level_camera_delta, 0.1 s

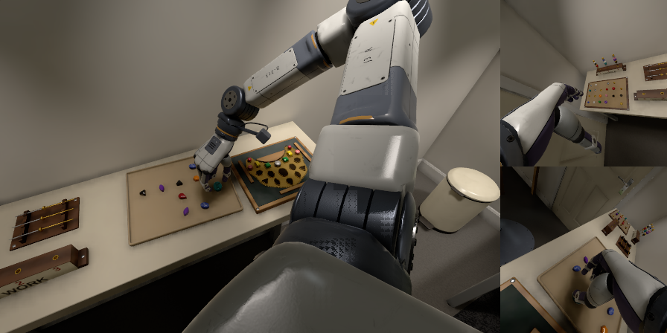R -90 503 423, 0 100 0, -75 0 -66, 21, tips 15 21 124, 15 72 125, 6 44 74, -9 40 66, -21 39 59. L -579 190 -38, 0 100 0, 86 0 -51, 96, tips 15 12 123, 21 -106 124, 4 -106 125, -13 -107 122, -28 -104 102. Head -59 46. Camera 568, 0 72 70, 100 0 0

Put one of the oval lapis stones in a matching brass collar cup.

R485500484499471500499t500500500i500499501m500500500r500500500l500500500 L500500500500500500500 E501500
